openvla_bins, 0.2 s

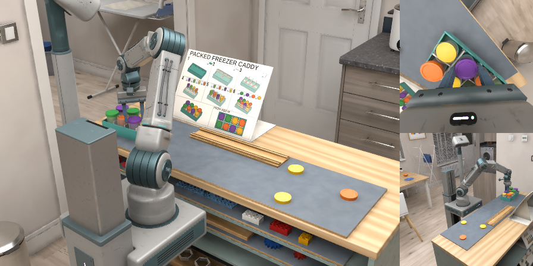R -255 -59 1981, 3 90 44, -98 11 -14, 53. Base. Camera 910, -2 -90 -44

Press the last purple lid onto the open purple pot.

128 121 125 128 128 128 91 128 128 128
